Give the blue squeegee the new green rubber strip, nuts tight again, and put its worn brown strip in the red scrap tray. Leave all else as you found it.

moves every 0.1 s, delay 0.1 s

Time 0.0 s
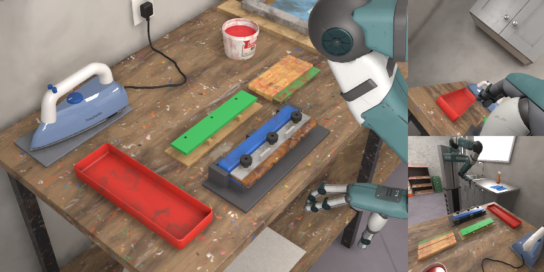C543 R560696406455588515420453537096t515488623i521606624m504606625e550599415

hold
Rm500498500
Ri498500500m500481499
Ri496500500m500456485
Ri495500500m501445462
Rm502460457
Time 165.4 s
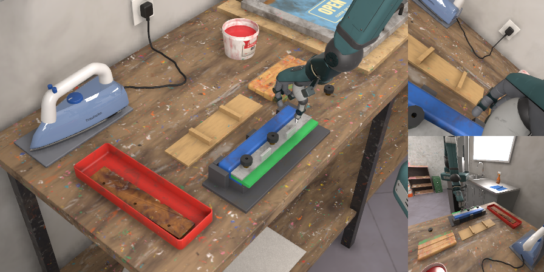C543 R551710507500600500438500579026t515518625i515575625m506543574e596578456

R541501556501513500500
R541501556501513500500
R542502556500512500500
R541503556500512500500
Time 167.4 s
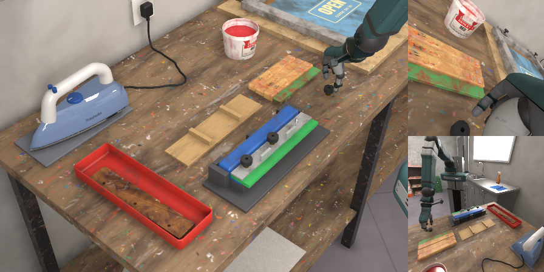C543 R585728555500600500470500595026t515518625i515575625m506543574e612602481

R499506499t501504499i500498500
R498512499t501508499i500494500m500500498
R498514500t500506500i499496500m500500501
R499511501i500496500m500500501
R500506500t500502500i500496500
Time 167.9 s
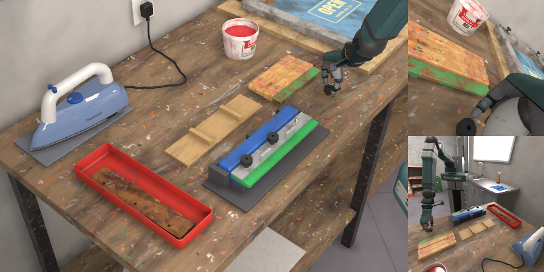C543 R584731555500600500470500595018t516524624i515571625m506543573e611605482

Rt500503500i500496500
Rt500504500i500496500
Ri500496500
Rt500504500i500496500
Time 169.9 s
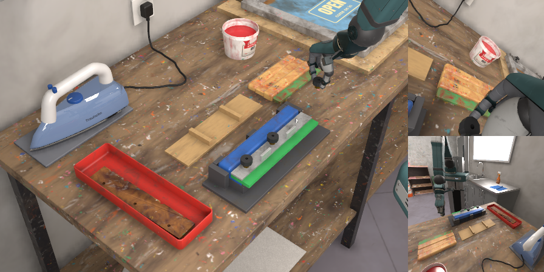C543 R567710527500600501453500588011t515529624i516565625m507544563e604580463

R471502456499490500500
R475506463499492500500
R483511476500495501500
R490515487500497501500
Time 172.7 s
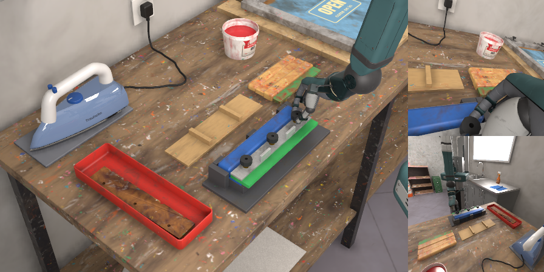C543 R556718509460592496489500599011t515529623i516565625m507545563e596586464

R502501500500505506500t500499500i500501500
R498499501502490489500t500497500i501503500
R495498502503475474500
R494497501505466469500i500502500
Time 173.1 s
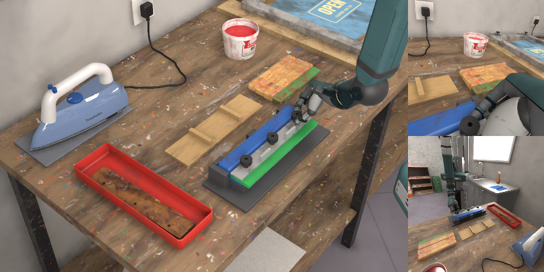C543 R556719509452588499497499600014t515527624i516567625m507545563e596588465

R493497500508464471500m500500502
R488498494509466478500m500499503
R484500488508472484500
R493501482505483492500t500499500m500499503
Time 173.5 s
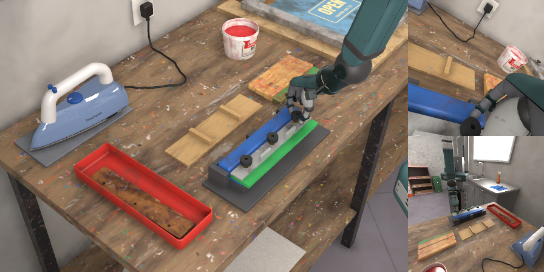C543 R555718508492600496450499587016t515526624i516569625m507544564e595584461

R506500482502494497500m500500505
R513500496500501500500t500498500i499501500m500500506
R514500512499505500500m500500506
R519500516499506500500
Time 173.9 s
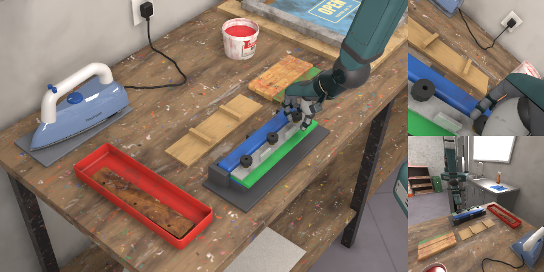C543 R555718503500600500438500579017t515525624i517570625m507543570e594583459

R524500514500506500500
R509500521500504500500i499492499
R487500528i500491499
R479501515500498500500i500497500
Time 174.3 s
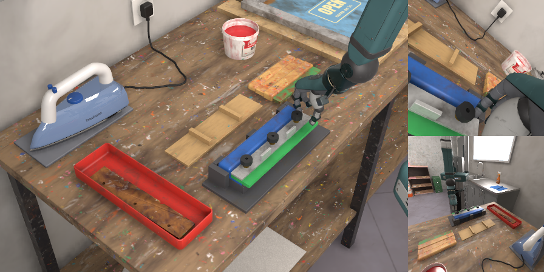C543 R561718510500600500444500583019t515524624i515572625m507543574e597583462

R483501494500496500500i500500501
R482499486500495500500i500501500
R480499487500495501500t506504501
R494500480t508507500
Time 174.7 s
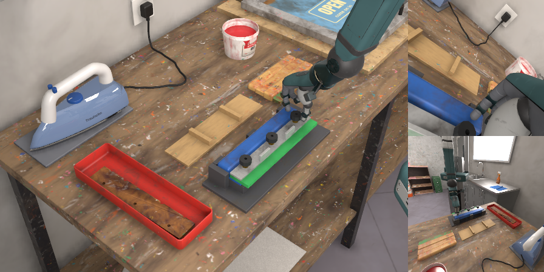C543 R553719511500600500440501580023t510518624i515570626m507543574e594585462

R514500473t506509500
R523499486500502500500t501504500
R519499506500504500500t499500500
R519501515500506500500
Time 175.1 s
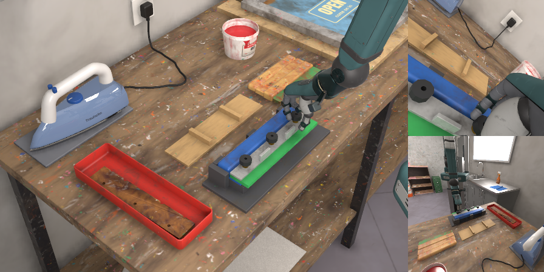C543 R555718503500600500439500579017t517525625i516571626m507543574e594583459

R523501514499506500500
R510500521499504500500t499499500i499492499
R488499528500501500500i500491499
R478500515500498500500i500497500
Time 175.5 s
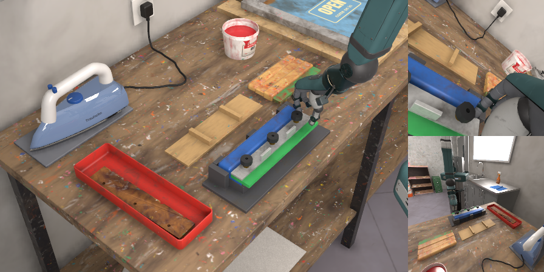C543 R561718510500600500444500583018t516524624i515571625m507543574e597583462

R482501494500496500500i500501500
R482499486500495500500i500501500
R480500487500495500500t507503500i500501500
R493500480t509506499
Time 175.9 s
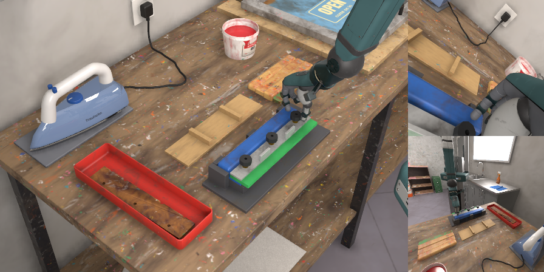C543 R553718511500600499440501580023t509519625i515569625m507543574e594585462

R513500473t506509499
R523499486501502501500t502504500m500500501
R520500506500504500500t499500500
R519501514500505500500
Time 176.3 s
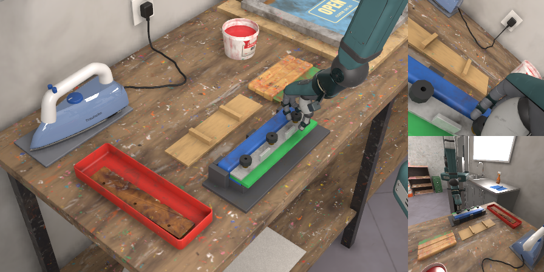C543 R555718503500600500439500579017t517525624i516571626m507543574e594583459

R523501514499506500500i498495499
R510500521t499499500i499492499
R488499529i500490499
R478500515500498500500i500497500
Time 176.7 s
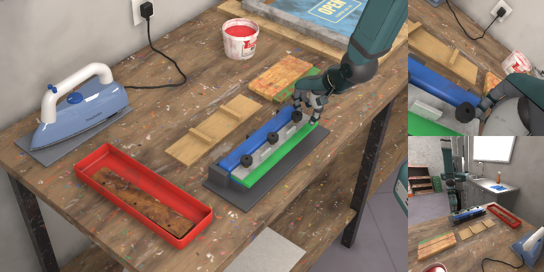C543 R561718510499600500444500583018t516524624i515571625m507543574e597583462

R482501494500496500500i500501500
R482499486501495500500
R480500487501495500500t507504500
R494500480500497500500t509507500
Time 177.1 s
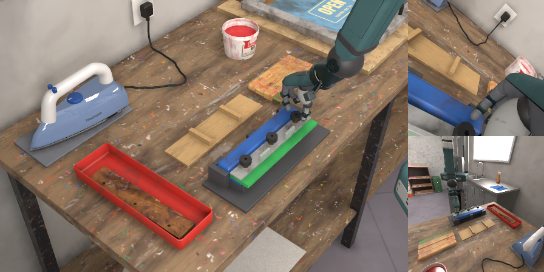C543 R553718511500600500441500580023t509518624i515569625m507543574e594585462

R514500473t507509500
R523499485500502500500t502504500
R519499505500504500500t499500500
R518501514500505500500
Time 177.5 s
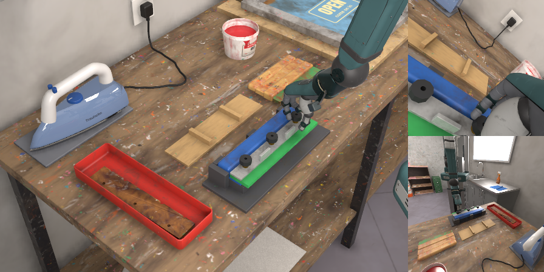C543 R555718503500600500439500579017t518525624i516572626m507543575e594583459

R523501514500506500500t498499500i499494499
R510500522t499499500i499491499
R488499529t499499500i500490499
R478500515500498500500i500497500
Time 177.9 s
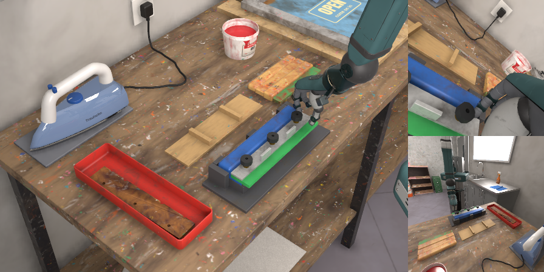C543 R560718512499600500444500583017t516524624i515570625m507543575e597585463

R482501494500496500500i500501500
R482499486500495500500t503502500
R480500487500495500500t507504500
R494500480t509507500
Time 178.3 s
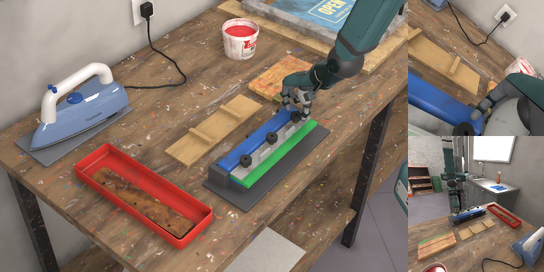C543 R553718511500600500440500580023t509518624i515569625m507543575e594585462

R514500473t507509499
R523499485500502501500t502504499
R519500505500504500500t499500500
R519501514500505500500
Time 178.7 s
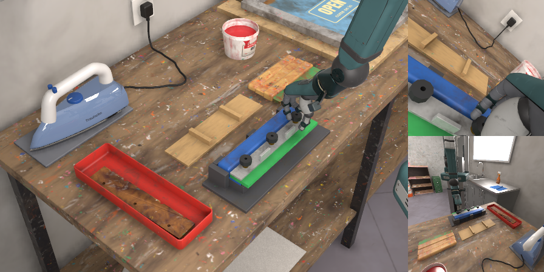C543 R555718503500600500439500579017t518525624i516571626m507543575e594583459

R524501513500506500500t498498500
R516500513i499492499
R500500516i500490499
R492500513i500496500
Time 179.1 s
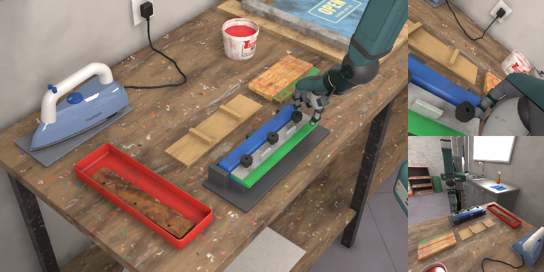C543 R562718509499600500444499583019t516524624i515572625m507543575e598583462

Ri500500501
Ri500502500
R501499500500500500500
hold
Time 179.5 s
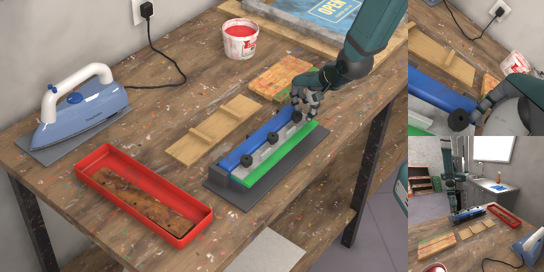C543 R560718512500600500444500583018t515523624i515569626m507543575e597584463

hold
R495500508
R489500513
R486500503500498500500
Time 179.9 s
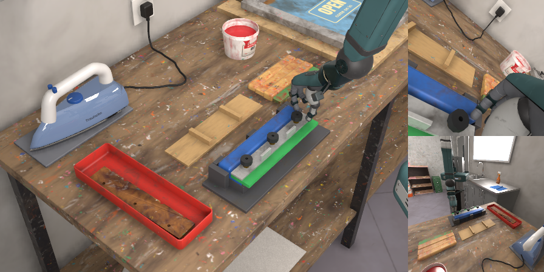C543 R559718513500600500444500583018t515523624i515570625m507543575e597584463

R485500489500496500500
R481499485500495500500
R479499487500495500500t507503501
R494500480t509507500
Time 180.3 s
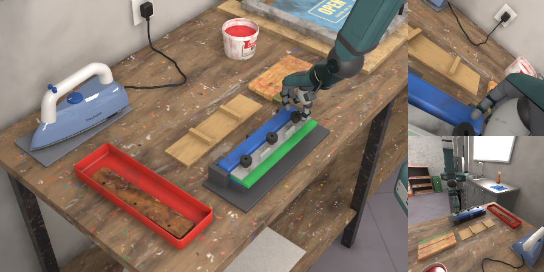C543 R553719511500600500440500580024t509518624i515570625m507543575e594585462

R514500473t506510500
R523499485500502500500t501504500
R519500505500504500500
R519501514500505500500t498499500
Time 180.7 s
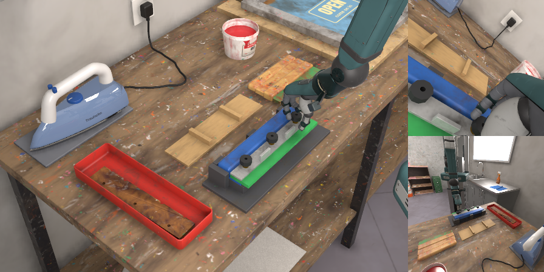C543 R555718503500600500439500579017t517525625i516572625m507543575e594583459

R523501514500506500500i498494500
R510500521t499499500i499491499
R488500529i500490499
R478500516500498499500i500498500
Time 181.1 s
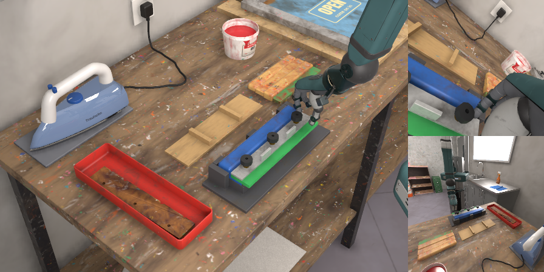C543 R561718510499600500444500583018t516524625i515571626m507543574e597583462

R482501494500496500500i500501500
R482499486500495500500i500502500
R479499488500495500500t507503500
R487500488t508506499
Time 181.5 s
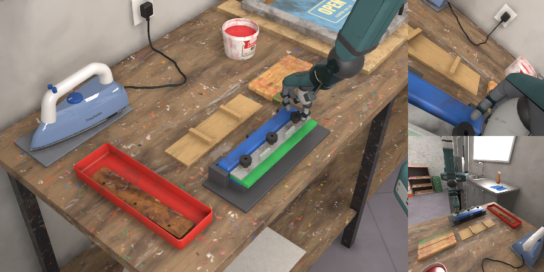C543 R553719511500600500440500580023t509519625i515569625m507543575e594585462

R502500486500498499500t507509499i500501500
R515500494500493493500t502504499
R516500504502484486500t499500500
R509502505509473483500
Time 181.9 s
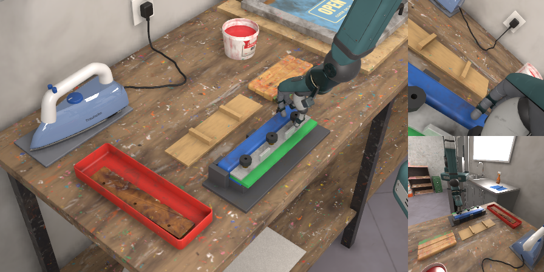C543 R553718507504600500435503576017t517524624i515570625m507543575e594584460

R501502500516465484500t498503500i500495500
R500502495521464486500
R500502494522468489500t499504500i500495500
R501502496515480493500t500503501i500499500
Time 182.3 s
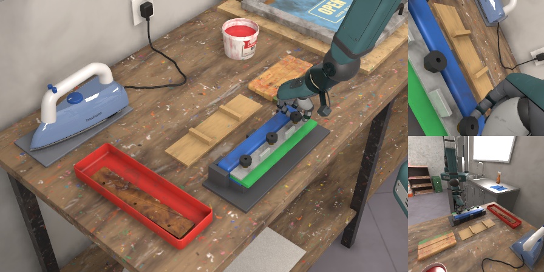C543 R555719508521594526410508543014t515526624i515568626m507543575e593584460

R500501498505493498500t500503501
R500500501495506502500t500504500
R500499503488515505500t500501500i501497500
R501499504482526509500t500505498i501493498m500500499
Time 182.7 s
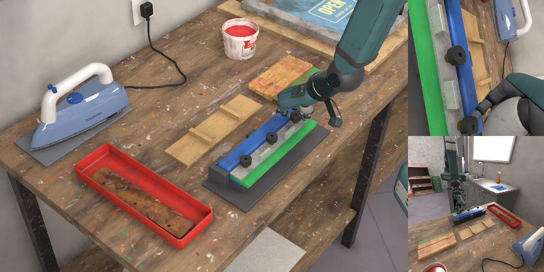C543 R555719508520590539405508531012t515529625i515568626m507543575e592585459

R501499505478535512500t501510497i501489497m500500497
R503500506479539515500t502513496i502486496
R504499505482540517500t502509498i501491498m500500497
R505500503486540519500t502506499i501495499m500500497
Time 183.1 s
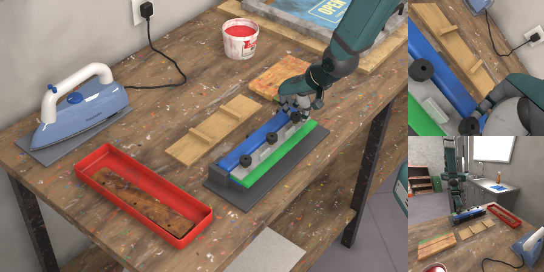C543 R555719509515599504426508567010t514530624i515566625m507543572e594584461

R506500503488540521500m500500497
R506501501490540523500m500500497
R507501500493538525500t504506499m500500497
R506501500496530523500t505507499i500494499
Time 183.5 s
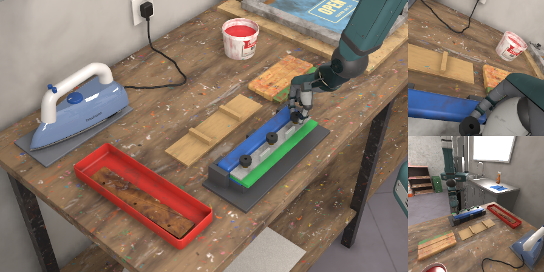C543 R556719509482597486471508595011t513529625i516566625m507544569e596584462

R505502500498522518500t504506499i500495499
R503501500499513512500t501502500i500498500m500500501
R501501500500506506500t500499500i501501500
R499500501501496496500t500497500i501503500
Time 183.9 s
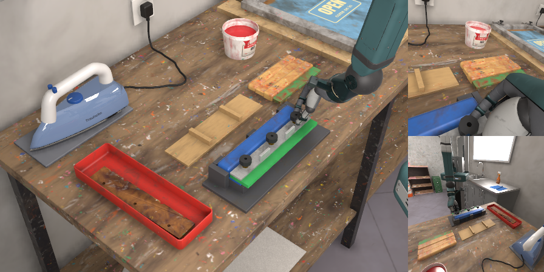C543 R556719509453588493502509600012t513529625i515567626m507544567e597587464

R498499502501486487500t500496500i500504500
R496498502503475479500
R495498501505466475500t501496500i499500500m500500501
R494499500507461474500
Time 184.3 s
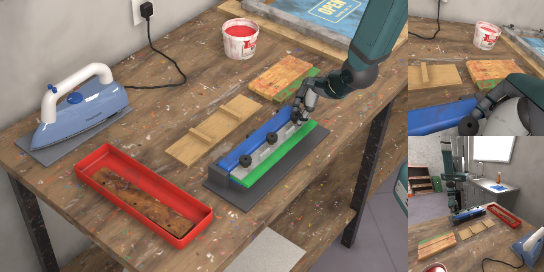C543 R556719509468594488486508599017t512525625i516570626m507544568e597585463

R494499499510459476500t500498500m500500501
R495500497513459479500
R496500495515459481500i501500500
R497501494519459483500
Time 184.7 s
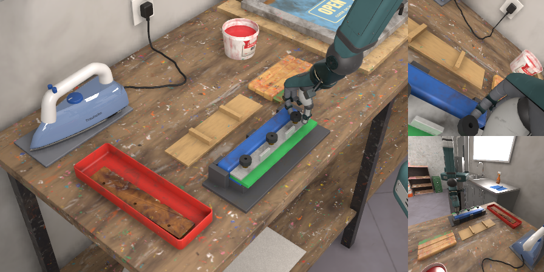C543 R556719509507600496437508577019t513522625i515570626m507543569e595584461

R498502494522461485500t502507500i500494500m499500506
R499502494520468489500i499495500
R500502496516477492500t502507500i499500500
R500502497510488496500t501506499
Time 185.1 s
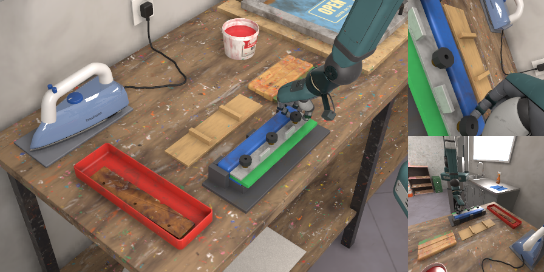C543 R555719508521592532407508537014t514527625i515568626m506543573e593584459

R500501499503497499500t501501499i501496499
R500500502493509503500t500505498i501490498m500500499
R500499504485520506500t501510497i502487497m500500497
R501499505479531511500t502513497i502486497
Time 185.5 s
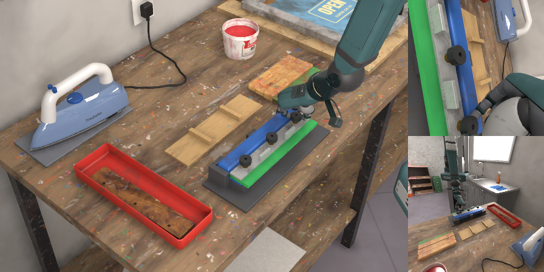C543 R555719508520590538405508532011t515529624i515567625m506543574e592585459

R502499505477540515500t502509498i501491498m500500497
R504499505478546519500t504511498i501491498m500500497
R506500505481548521500t506512497i500490497m500500497
R507500504485544521500t508513497i501489497m500500497
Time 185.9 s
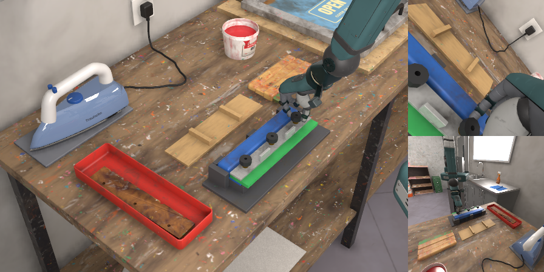C543 R555719508511599500432507573011t510529624i516565625m506544570e594584461

R507501502490537520500t510513497m500500497
R504500501495526516500m500500497
R503500501497517511500t508509498i501492498
R503500501498510507500t499503499i500497499m500500501
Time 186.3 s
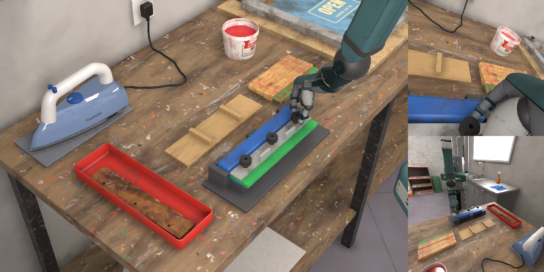C543 R556719509479597486475509596010t513529624i516565625m506544567e596584463

R502500501499506504500t497499500i500501500m500500502
R502500501500503502500t497497500i499503500
Rt498496500i499505500
R501500500i500504500
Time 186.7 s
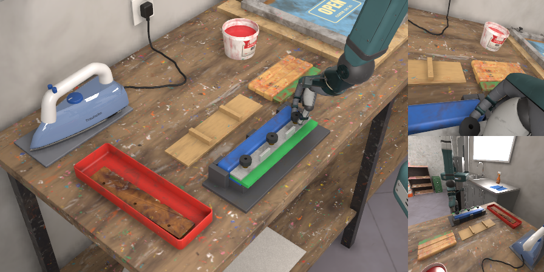C543 R556719509470595487484509598013t510527624i516567625m506544568e597585463

Rt501497500i500502500m500500502
R500499500500499500500t503496500i500503500
R499492500503492496500t504489500i500510500m500500502
R498484500507483491500t504490500m500500502
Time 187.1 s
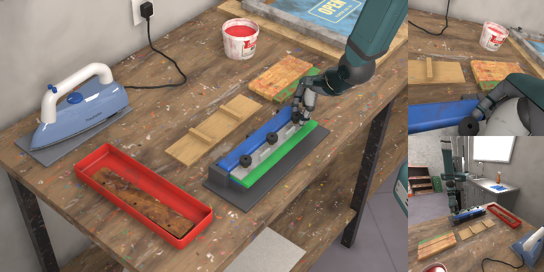C543 R556719509470595487484509598019t511523624i515571625m506543569e597585463

R497476498510476487500m500500504
R498470496511473485500m500500504
R502462492510476487500t501487500i500513500
R506455487508481490500t501484500i500516500
